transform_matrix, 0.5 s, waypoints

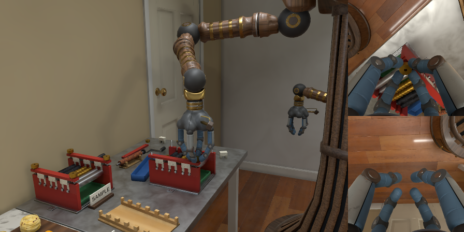R 421 -357 725, 0 -1 -100, 32 95 -1, 31, tips 0 -25 178, 26 0 179, 0 26 178, -26 0 179. L 125 730 909, 0 0 -100, -55 83 0, 21, tips 0 19 179, 21 -1 180, -1 -21 180, -20 0 180. Base. Camera -685 1362 1309, 81 -54 -23, -56 -83 -3
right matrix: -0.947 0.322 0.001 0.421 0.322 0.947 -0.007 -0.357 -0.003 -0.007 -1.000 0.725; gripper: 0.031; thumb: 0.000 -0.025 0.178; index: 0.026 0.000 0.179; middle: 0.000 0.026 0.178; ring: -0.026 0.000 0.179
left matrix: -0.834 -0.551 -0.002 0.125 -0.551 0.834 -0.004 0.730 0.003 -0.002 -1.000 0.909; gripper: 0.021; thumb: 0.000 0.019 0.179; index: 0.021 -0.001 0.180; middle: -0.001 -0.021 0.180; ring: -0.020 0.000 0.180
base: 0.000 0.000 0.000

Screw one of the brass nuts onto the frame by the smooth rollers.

right matrix: -0.947 0.322 0.001 0.421 0.322 0.947 -0.007 -0.357 -0.003 -0.006 -1.000 0.725; thumb: 0.000 -0.026 0.178; index: 0.027 0.000 0.179; middle: 0.000 0.025 0.178
left matrix: -0.953 0.303 -0.002 0.125 0.303 0.953 -0.006 0.730 0.000 -0.006 -1.000 0.909; gripper: 0.005; thumb: 0.000 0.011 0.172; index: 0.004 0.000 0.170; middle: 0.001 -0.005 0.168; ring: -0.005 0.000 0.169
